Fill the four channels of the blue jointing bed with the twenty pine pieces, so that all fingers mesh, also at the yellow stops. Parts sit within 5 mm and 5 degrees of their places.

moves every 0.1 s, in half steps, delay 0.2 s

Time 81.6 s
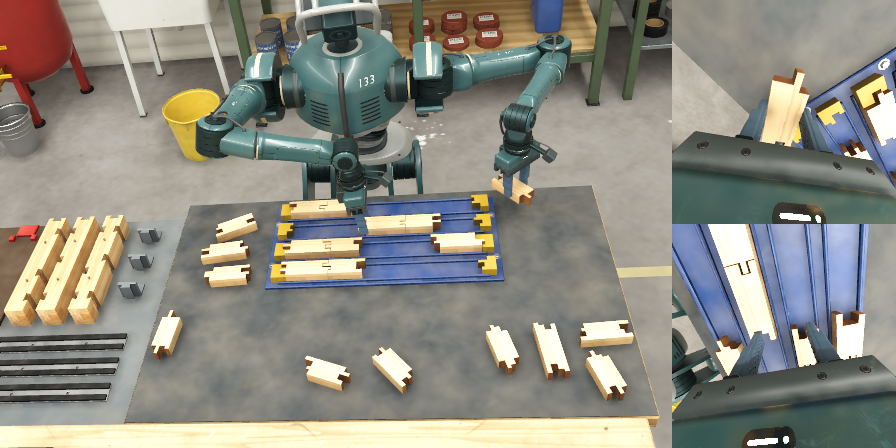C543 R477814587510600499495500400059e402742595 L574812602501600500415500448043e611759670

R373502469 L381492467500588500500
R371504470499498504500 L378494466501588502500
R371506470500498506500e419504560 L378496464501588502500
R373506469500498506500 L378496466501588502500e434498361
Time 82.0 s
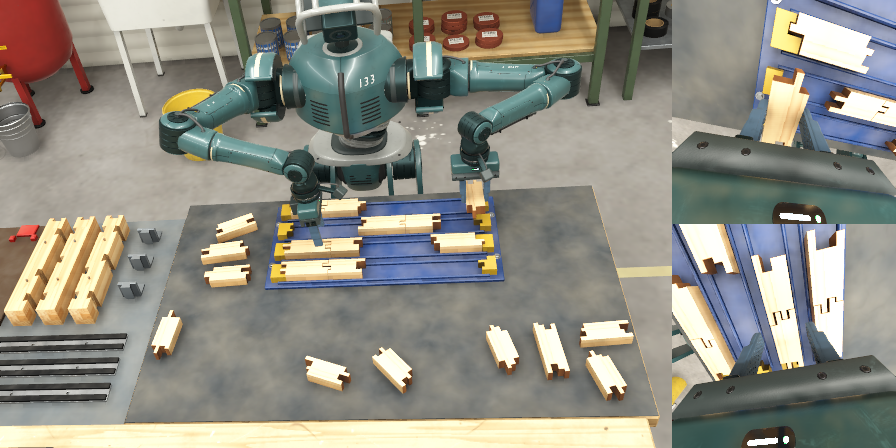C543 R449814580507600500496500400059e379743605 L547810595501600500401501513043e610759641

R373506469500498506500 L378496466499588502500e419496369
R372510467 L378498466498588501500e406498381
R375516469500500506500 L380500465498588501500e396498398
R389516473500498506500 L380500465501586502500e392498412
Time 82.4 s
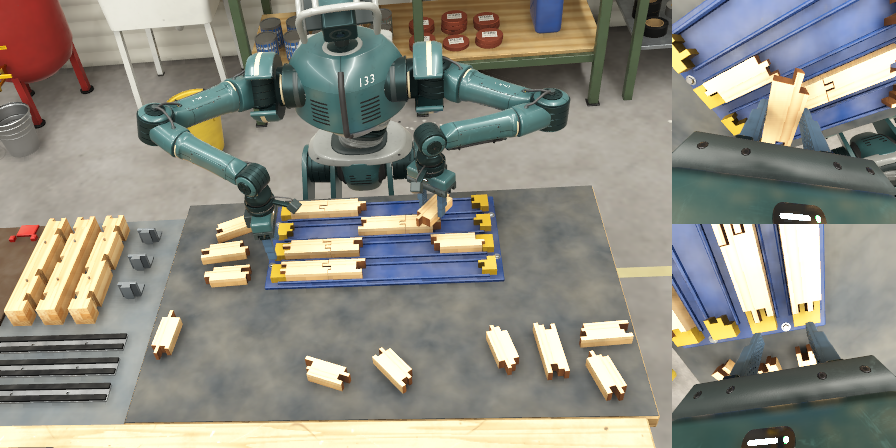C543 R421815574504600500498500400059e363745618 L520810587501600500431500572043e595759610

R405518479 L383502467501584502500e392502427
R429522485501500504500 L401506472499572502500e408504447
R455522488 L427510477499554502500
R479512493 L463522488499528502500
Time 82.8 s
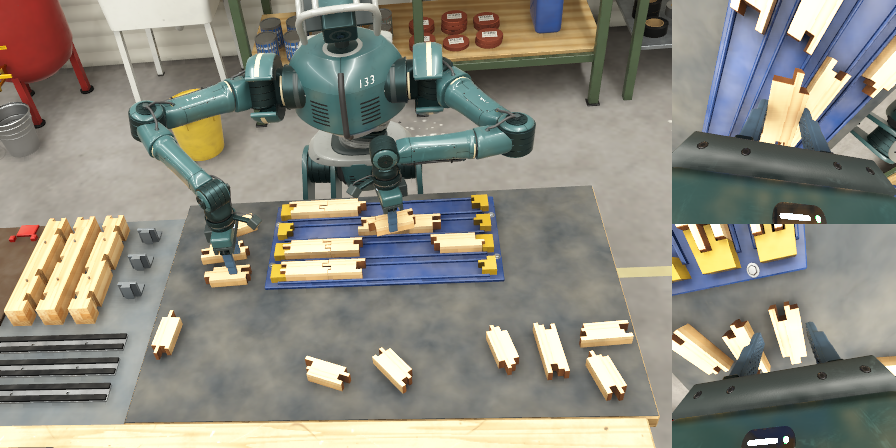C543 R398819568501600500498500400059e355749628 L494810580501600500488500599043e571759590

L490532494500508500500
L500526500500500500500
L502516499
hold
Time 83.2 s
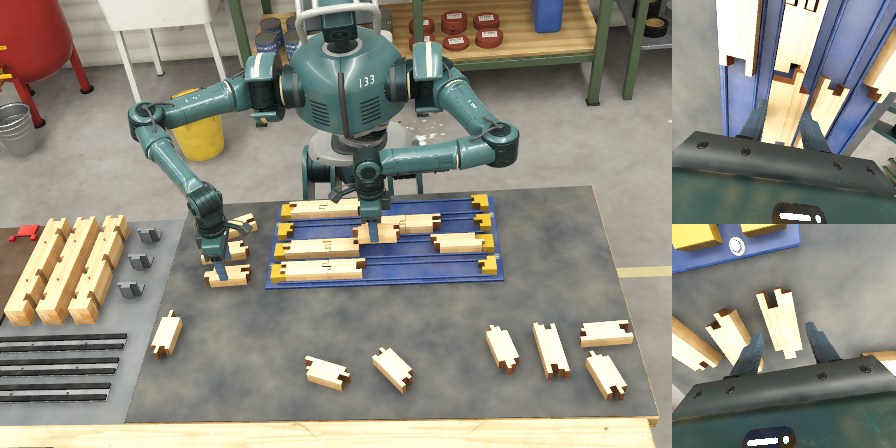C543 R394821567500600501498501400059e354750629 L487815578500600500507500600043e562761586

hold
hold
L499504498
R500502500 L498512499
R500508500500498500500 L498522499
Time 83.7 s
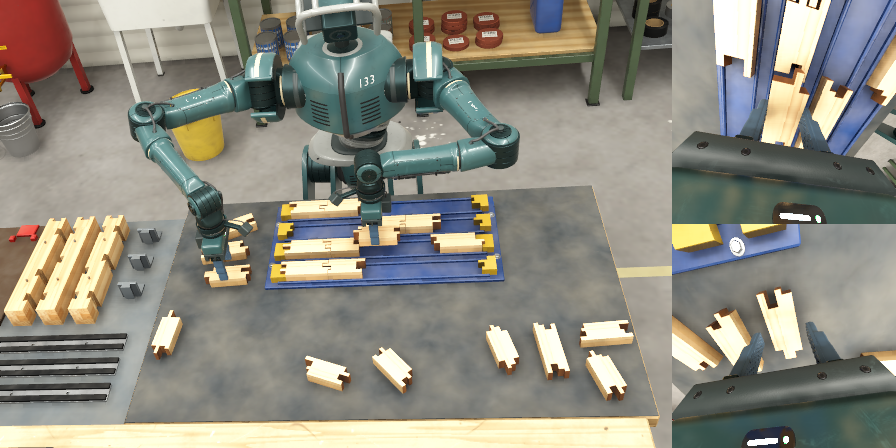C543 R394821567500600500498500400059e354750629 L487817578500600500506500600043e562762586

R499518502 L499528498
R499530502 L500530500
R500538500 L498528501
R500530500 L496522501
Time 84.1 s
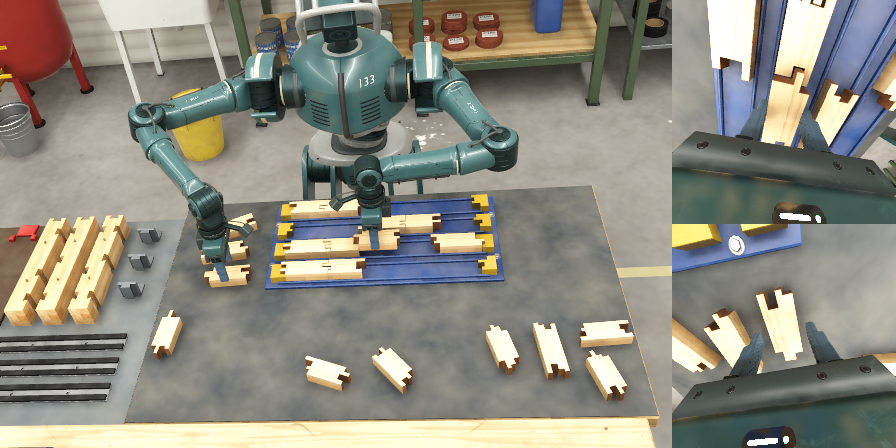C543 R394823567500600500499500400059e354751629 L487821578500600500506500600043e562765586

R500516500498500501460 L498514501500500500516
R500506500498500501460
R500502500500500500460
hold
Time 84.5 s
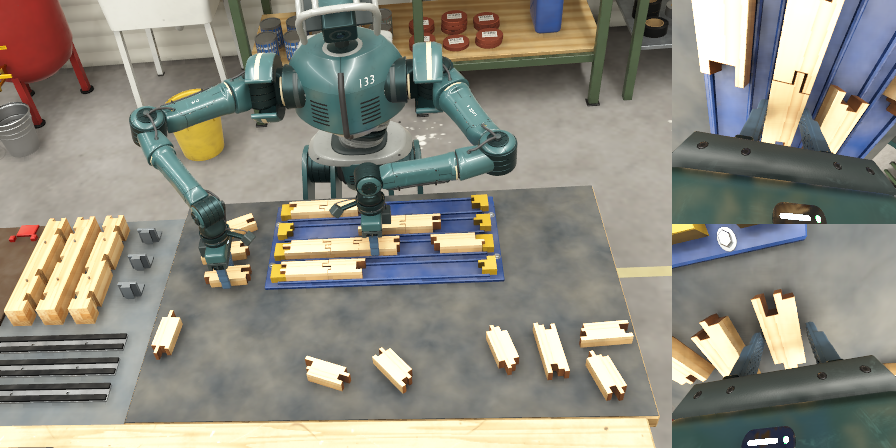C543 R394829567500600500499500400059e354753628 L487826578500600500506500600045e561767586

hold
R500498500500500500460
R499500498500500500460
R499500498500500500490
